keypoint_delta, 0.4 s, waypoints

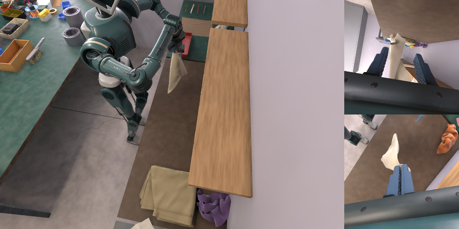R 14 697 851, 5 95 30, 76 -23 61, 2. L 26 967 1062, -10 45 -89, 99 0 -12, 50. Base. Camera 1929, 0 85 53, 100 0 0

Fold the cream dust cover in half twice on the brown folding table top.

R500500500496501497503498503 L455495485533488503532489482 B500500500
